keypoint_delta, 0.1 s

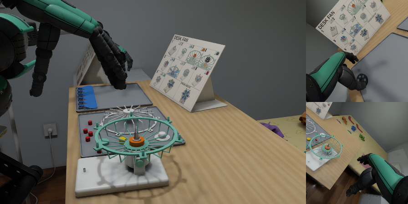R -114 120 410, 0 100 0, 92 0 40, 96, tips 15 -12 123, 21 106 124, 4 106 125, -13 107 122, -28 104 102. L -168 326 1377, 0 100 -1, -99 0 -11, 75, tips 15 -2 124, 24 -91 126, 6 -92 125, -10 -41 66, -22 -39 60. Base. Camera 442, 0 34 94, 100 1 0

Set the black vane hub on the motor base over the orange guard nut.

R500500500t500500500i500500500r500500500 L493515539506501494494501511t500500500i500500500m500500500r500500500l500500500 B500500500
